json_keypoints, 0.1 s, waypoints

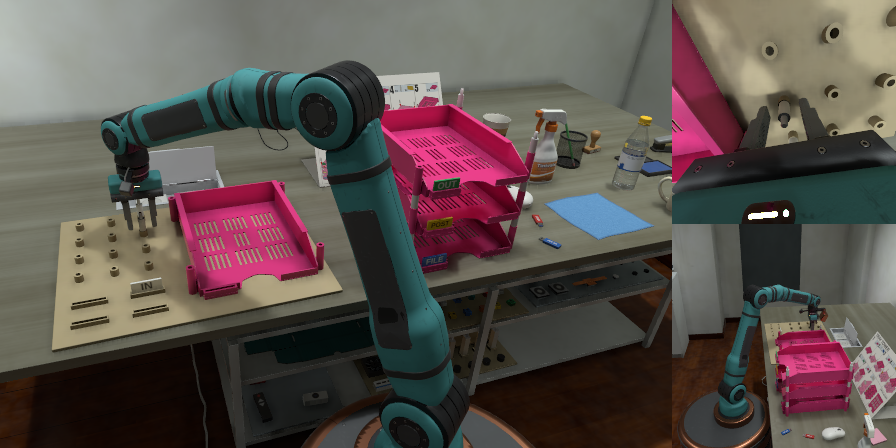R 701 379 44, 0 0 -100, 12 99 0, 42. Camera -483 514 734, 75 -41 -52, -46 -89 4
{"arm": {"points": [700.8, 378.8, 164.0, 697.0, 348.2, 44.0, 704.4, 409.5, 44.0]}}

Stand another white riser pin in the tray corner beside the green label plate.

{"arm": {"points": [700.9, 379.0, 161.3, 696.5, 348.0, 41.4, 704.5, 409.3, 41.2]}}
